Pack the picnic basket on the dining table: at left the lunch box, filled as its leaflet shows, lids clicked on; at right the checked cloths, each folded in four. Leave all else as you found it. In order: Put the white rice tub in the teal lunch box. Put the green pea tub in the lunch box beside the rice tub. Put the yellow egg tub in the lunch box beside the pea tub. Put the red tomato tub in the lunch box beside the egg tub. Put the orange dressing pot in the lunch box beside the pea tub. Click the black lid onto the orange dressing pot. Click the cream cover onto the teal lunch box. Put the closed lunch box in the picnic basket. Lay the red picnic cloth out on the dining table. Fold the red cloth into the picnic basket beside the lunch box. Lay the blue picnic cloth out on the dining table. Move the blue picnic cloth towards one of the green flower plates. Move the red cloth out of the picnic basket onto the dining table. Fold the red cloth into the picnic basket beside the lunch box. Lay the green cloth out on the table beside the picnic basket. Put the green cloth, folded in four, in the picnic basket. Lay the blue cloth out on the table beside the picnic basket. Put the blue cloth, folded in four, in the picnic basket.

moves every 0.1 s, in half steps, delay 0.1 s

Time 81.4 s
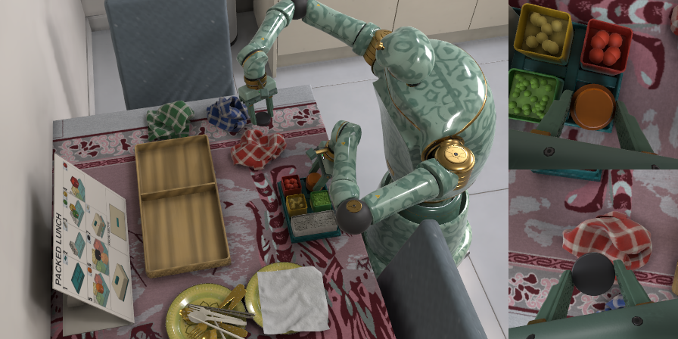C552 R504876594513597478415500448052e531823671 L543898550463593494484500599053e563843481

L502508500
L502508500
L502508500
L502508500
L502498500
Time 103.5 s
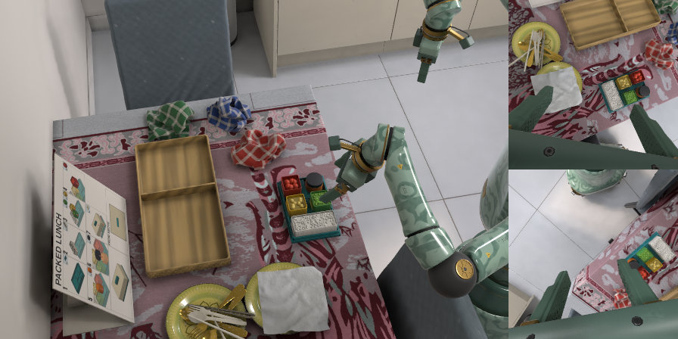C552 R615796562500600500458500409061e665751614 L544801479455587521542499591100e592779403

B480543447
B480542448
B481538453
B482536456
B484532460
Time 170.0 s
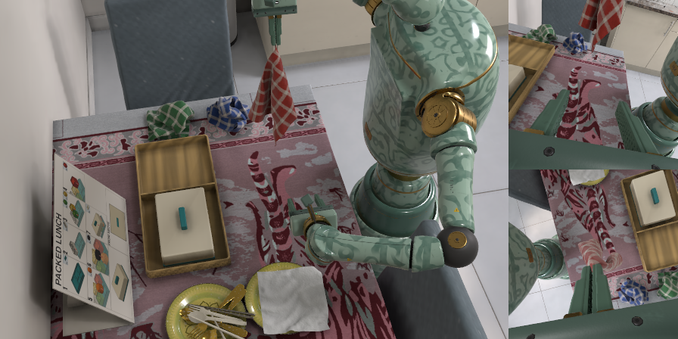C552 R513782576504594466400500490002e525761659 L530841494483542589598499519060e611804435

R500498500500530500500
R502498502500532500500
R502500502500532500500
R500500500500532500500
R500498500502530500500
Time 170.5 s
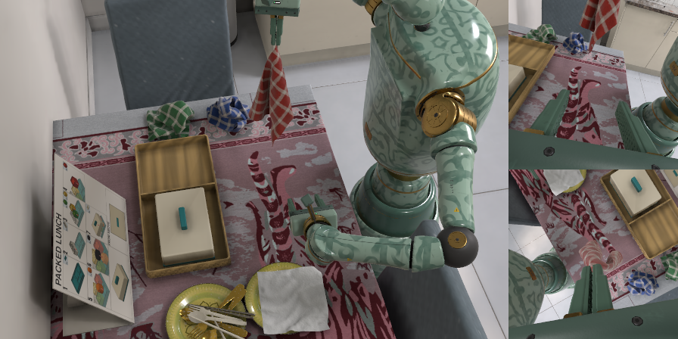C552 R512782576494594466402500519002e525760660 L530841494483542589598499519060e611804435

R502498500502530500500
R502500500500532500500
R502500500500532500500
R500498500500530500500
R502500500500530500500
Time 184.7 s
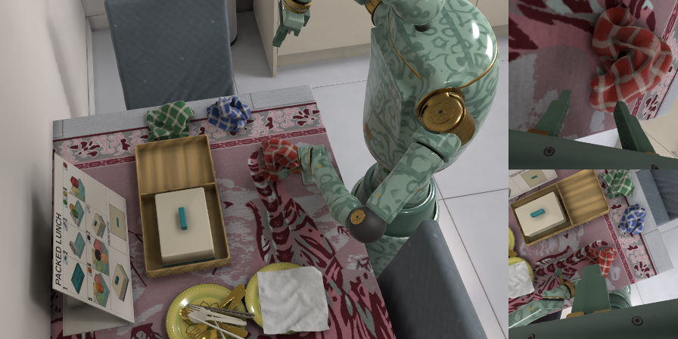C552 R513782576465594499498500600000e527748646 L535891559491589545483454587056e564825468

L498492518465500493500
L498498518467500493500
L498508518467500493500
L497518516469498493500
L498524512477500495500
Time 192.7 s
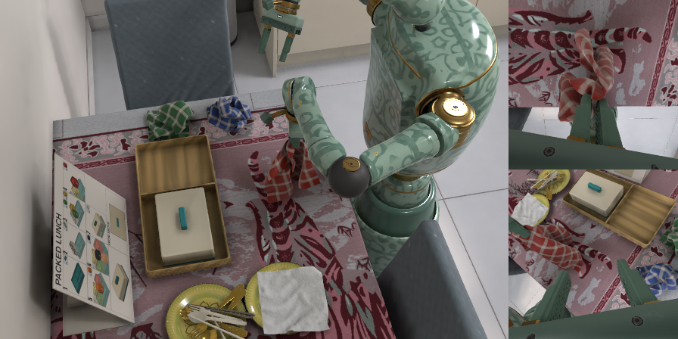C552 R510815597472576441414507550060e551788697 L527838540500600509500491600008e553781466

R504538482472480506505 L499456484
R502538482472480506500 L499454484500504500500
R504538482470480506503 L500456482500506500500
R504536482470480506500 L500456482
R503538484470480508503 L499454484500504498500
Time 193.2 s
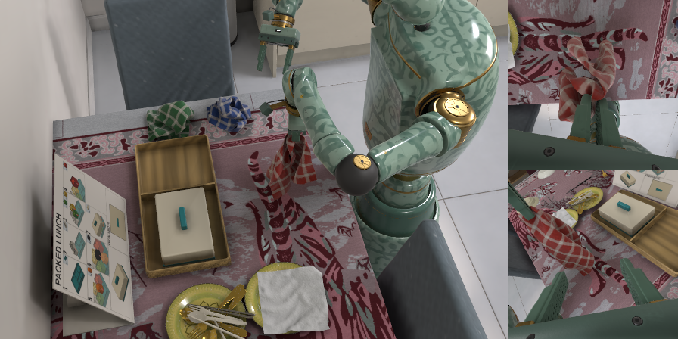C552 R512826592482556419405512530068e557794700 L527826535500600509505491599008e557774463

R503538484472480508500 L499454484500506498500
R503536486472480506503 L499456484
R503536484472480506500 L500456482498504500500
R503536486472480508503 L502456482498506500500
R505536487470480508500 L501454484
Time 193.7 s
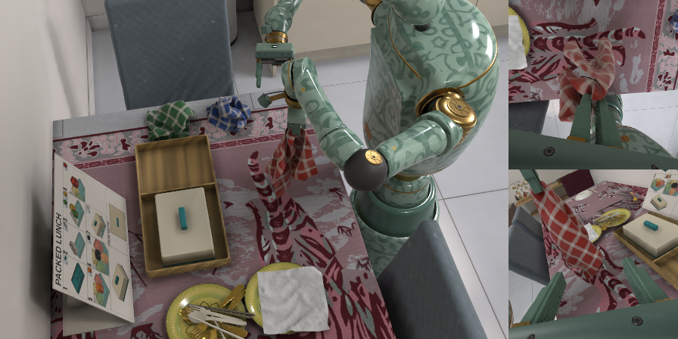C552 R512836588495532405401511509077e556805697 L526814530501600509509491599007e560767461

R505534487470480508503 L499454484500504500500
R505534487470480508500 L499454484500504500500
R505534487472480508500e487558465 L500456482500506500500
R506530489476482507500 L501462486
R506526493480486506500 L501468488500504500500
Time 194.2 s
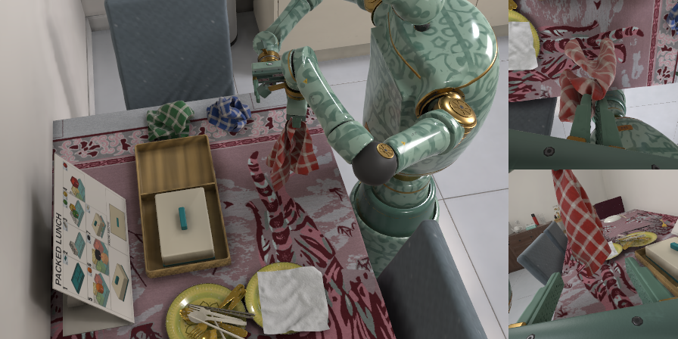C552 R513846584512506401401504488080e553821689 L526802526501600509513491599007e564760460

R503520495485490503500 L500476492
R503514497489492502500 L499482494
R503506497
hold
R500498500500500500500 L502498500
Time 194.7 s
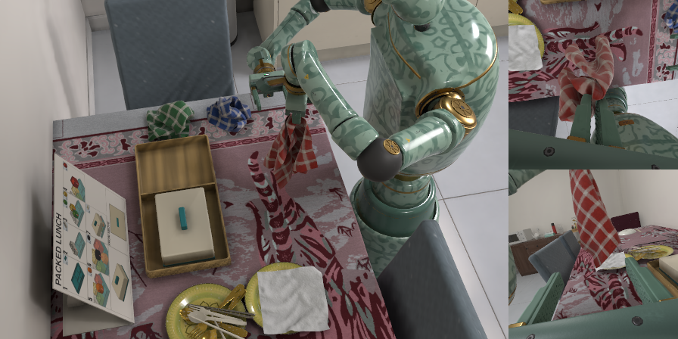C552 R514850583520497402402500480080e552827684 L526797524502600509515491598007e565758460

hold
hold
hold
hold
hold
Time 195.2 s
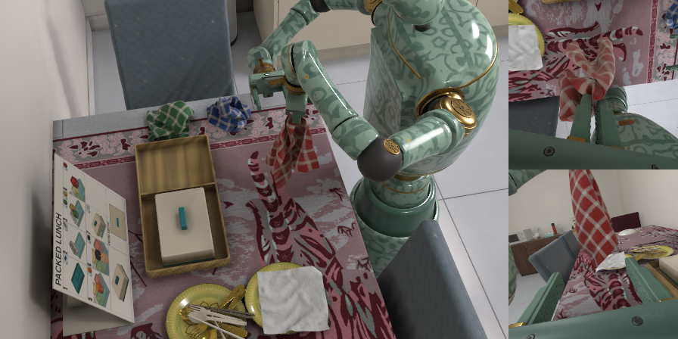C552 R514850583520497402402500480080e552827684 L526797524502600509515491599007e565758460

hold
hold
hold
hold
hold
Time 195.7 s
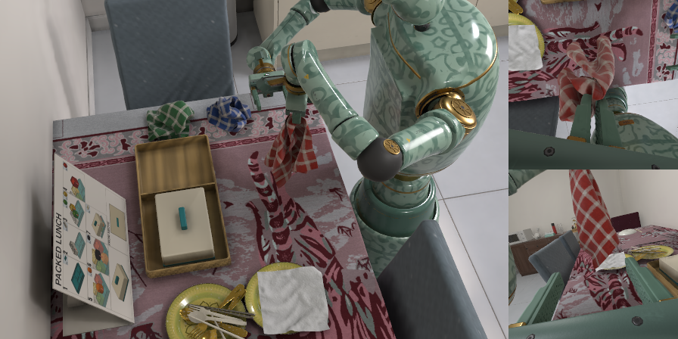C552 R514849583520497402402500480080e552827684 L526797524502600509515491599007e565758460

hold
hold
hold
hold
hold
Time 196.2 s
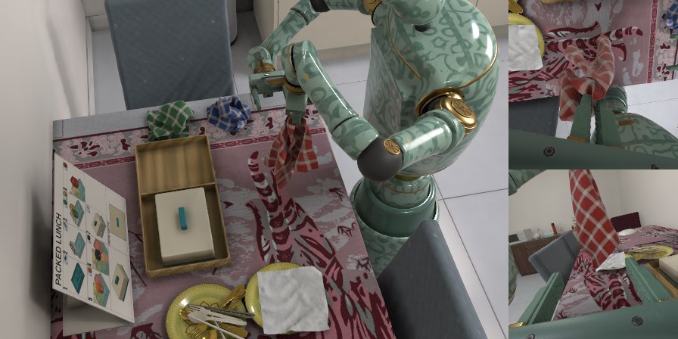C552 R514849583520497402402500480080e552827684 L526797524502600509515491599007e565758460

hold
hold
hold
hold
hold
hold
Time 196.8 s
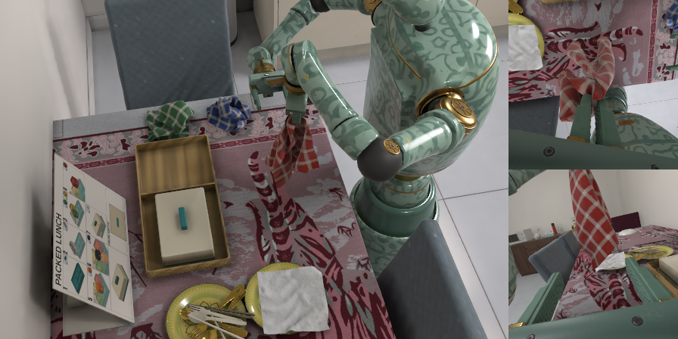C552 R514849583520497402402500480080e552827684 L526797524502600509515491599007e565758460

hold
hold
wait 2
L502500500500498500500
L502500500502494500500
R502498500 L500498498502490498500
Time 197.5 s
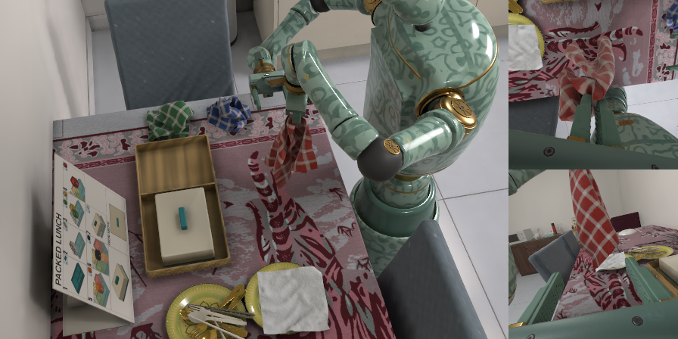C552 R514849583520497402402500480080e552827684 L526797524501600509513491599007e565758460

R502496500 L500498498502486498500e501506496
R502496500 L502500498504482499500
R502494500 L502500500505478497500
R502494502 L502498500507474497500
R502494502 L502498500507472497500
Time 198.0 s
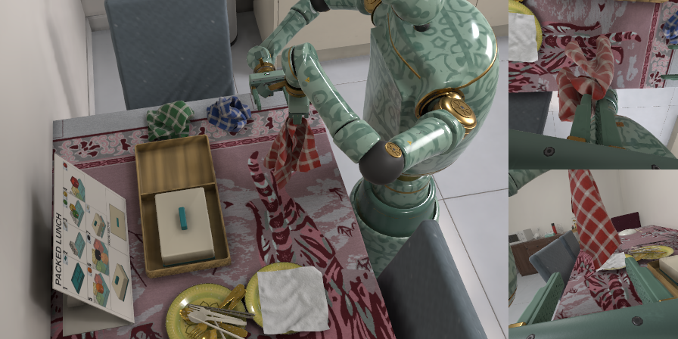C552 R514849583520497402402500480080e552826685 L526797524502599513497487599007e566759458

R502494502 L502500498507472497500
R502494500 L502500498507472495500
R502494502 L502498498507470495500
R502494502 L500498500507470497500
R502494502 L500498498507470497500
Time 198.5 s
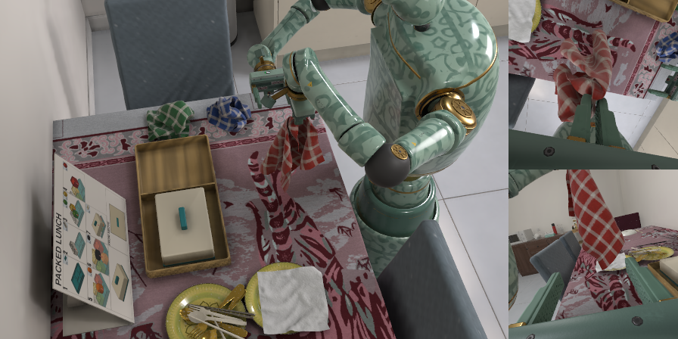C552 R514847584520497402402500480080e553825686 L526797524500598519470482594008e569758456

R502492500 L500498498507470497500
R504492501 L502498498507470497500
R504494501 L502500500507472495500
R502494502 L500500500507472495500
R502494502 L500498498507470495500
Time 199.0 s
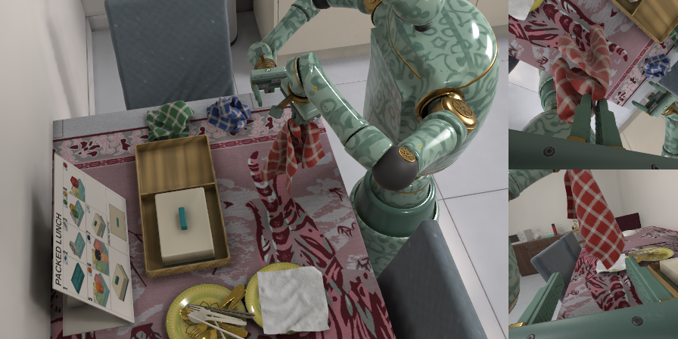C552 R515846584519497402402500480080e553824687 L526797523498597525445478580008e573758454

R502494502 L502498498507470495500
R502494502 L502498498507472495500
R502494502 L500500498508472493500
R502494500 L500500498508472491500
R502494500 L502498500510472492500
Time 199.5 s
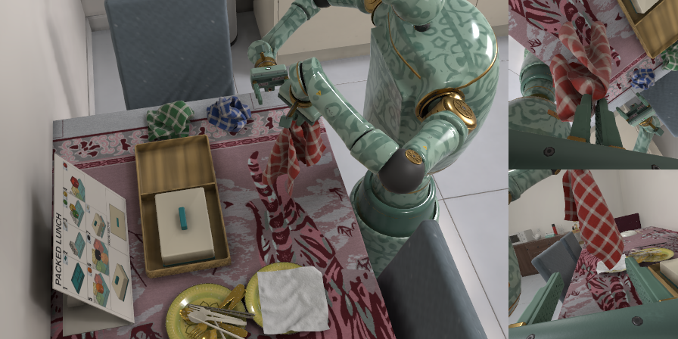C552 R515844585519497402402500481080e553824687 L526797523495595530424477561008e576758452

R503492503 L502498498510472492500
R503492503 L502498498508472490500
R502494500 L502500500508474490500
R502494502 L500500500508474490500
R502494502 L500500498508472490500
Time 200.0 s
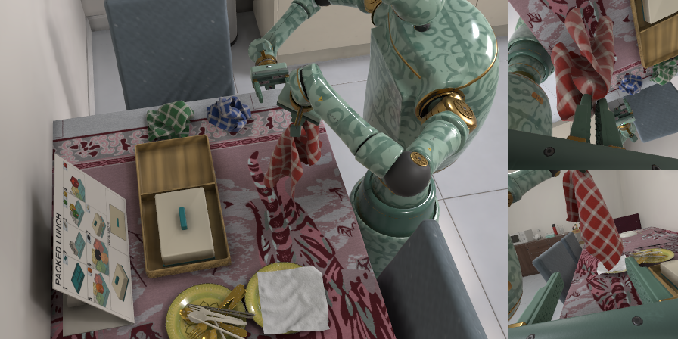C552 R515843585520497402402500480080e554823688 L526797523495593536409481538007e578758450

R502494500 L502498498510472490500
R502494500500500502500 L502498498510474490495
R502494502 L502498498508474490500
R502494502 L500498498508472491500
R503494503 L500500498508472491500
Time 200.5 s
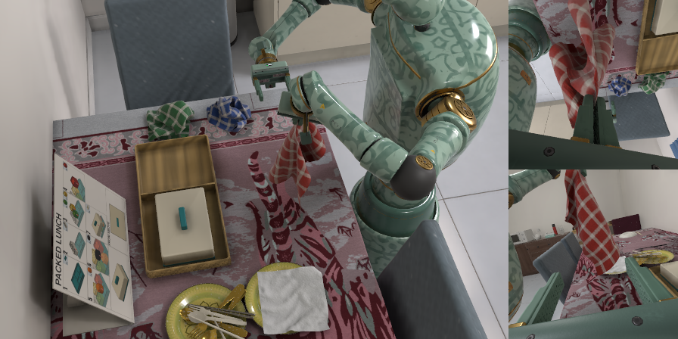C552 R515841586519497402402499481080e554822689 L526797522494590543401488512003e581758448

R503492503 L502500498510474490500
L502500498508476490500
R500496500 L500498500508478491500
R502496500 L500498500506482493500
R502496500 L500498500505484495500
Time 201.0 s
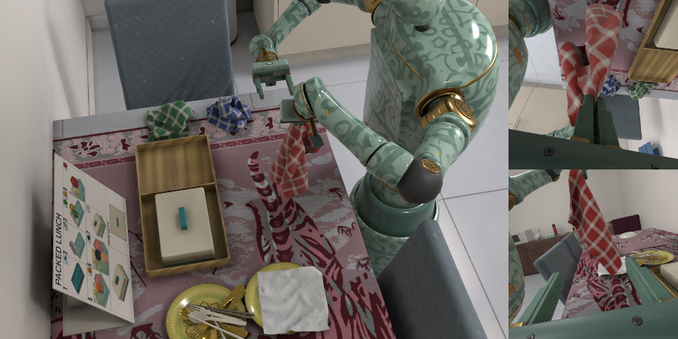C552 R516840586519497402402499481080e554821689 L526797522492587548401497488003e584759446

R502496500 L502500498503488497500
L502500498502492498500
L500498500502496498500
hold
hold
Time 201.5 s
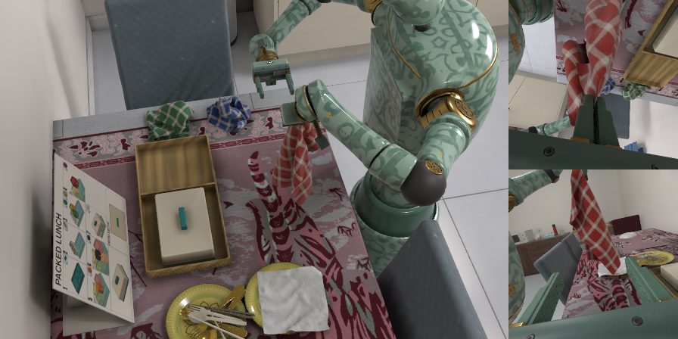C552 R516839586519497402402499481080e554821689 L526797522490586549402500481003e585759446

hold
hold
hold
hold
hold
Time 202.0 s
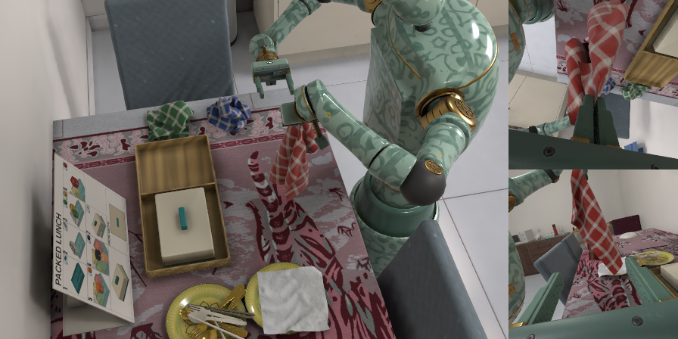C552 R516839586519497402402499481080e554821689 L526797522490586549402500481003e585759446

hold
hold
hold
hold
hold
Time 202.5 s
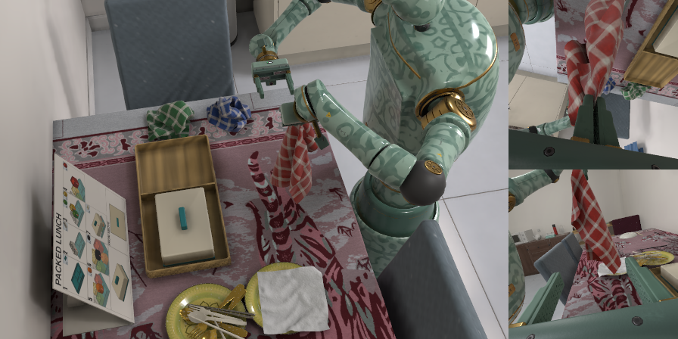C552 R516839586519497402402499481080e554821689 L526797522490586549402500481003e585759446

hold
hold
hold
hold
hold
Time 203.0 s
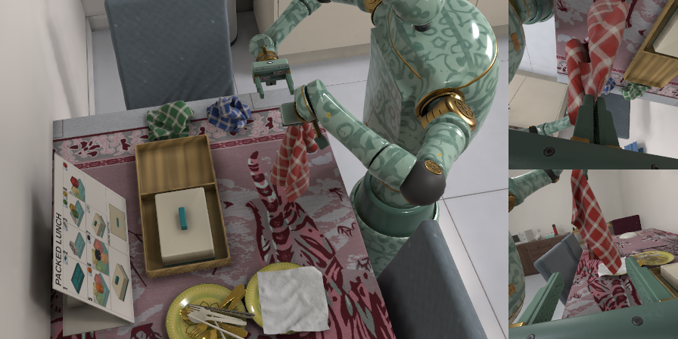C552 R516839586519497402402499481080e554821689 L526797522490586549402500481003e585759446

hold
hold
hold
hold
hold
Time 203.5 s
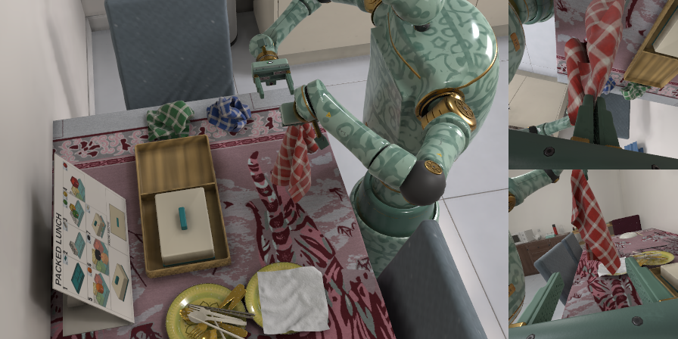C552 R516839586519497402402499481080e554821689 L526797522490586549402500481003e585759446

hold
hold
hold
hold
hold
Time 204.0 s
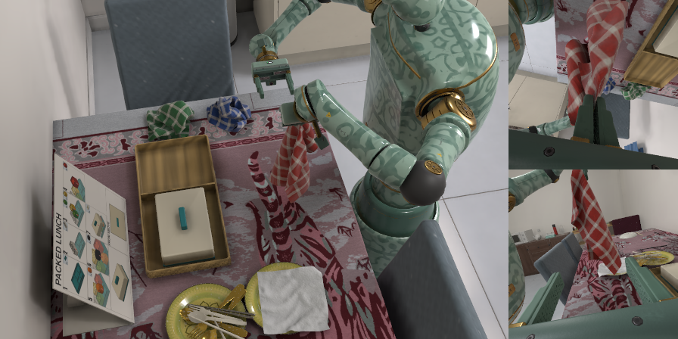C552 R516839586519497402402499481080e554821689 L526797522490586549402500481003e585759446

R504494491500498500495
R508488479502496500490
R513480468502494500500
R515476458502494500485
R520470445504492501500
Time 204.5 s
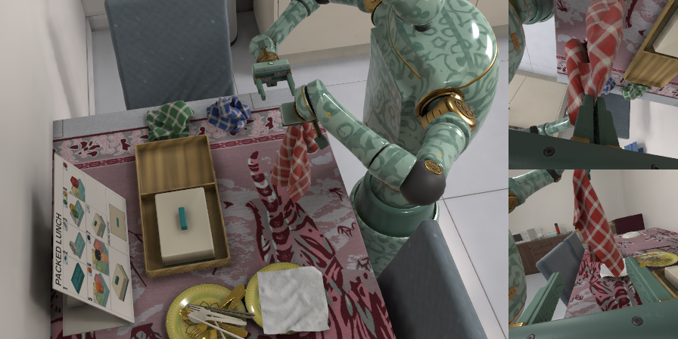C552 R518837581523498403403499477075e551822687 L526797522490586549402500481003e585759446

R524464436506490501495
R527462432506488501500
R524462434504488501500e455492462
R523466441504490501500
R518472455504492501500
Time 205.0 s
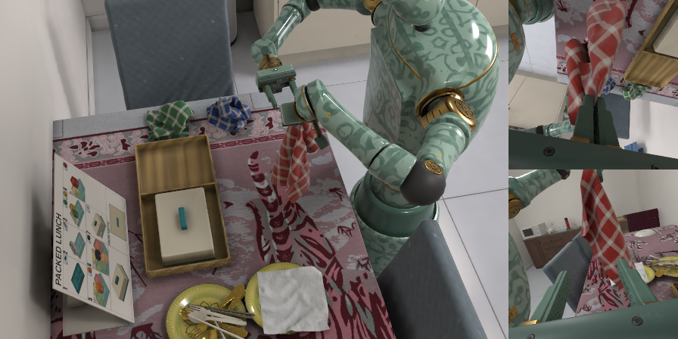C552 R524827562533502406406500467060e540821678 L526797522490587549402500481003e585759446

R513478466502494500500
R511484476502496500500
R507492487
hold
hold
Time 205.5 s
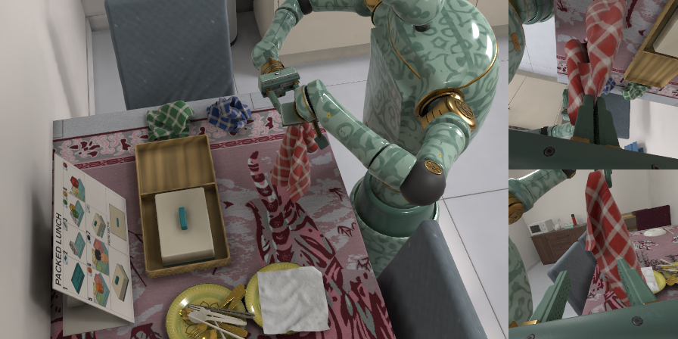C552 R526823556536504407407500464060e536820674 L526797522490586549402500481003e585759446

hold
hold
hold
R504496489500496500491
R509494475500492500482
R517490461500488500500
